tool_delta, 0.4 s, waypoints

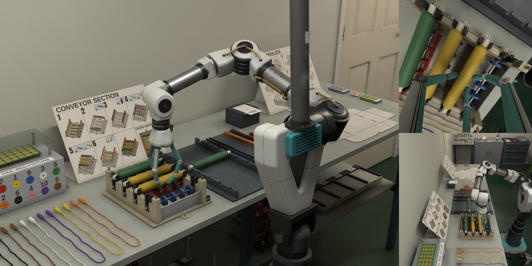R -124 947 1791, 0 100 0, 67 0 -75, 37, tips 0 -30 199, 18 14 198, -18 14 198. Base. Camera 1033, 0 39 92, 100 -1 0

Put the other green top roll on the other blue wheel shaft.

R500500500500500500515t500497500i510503501m490503501 B500500500
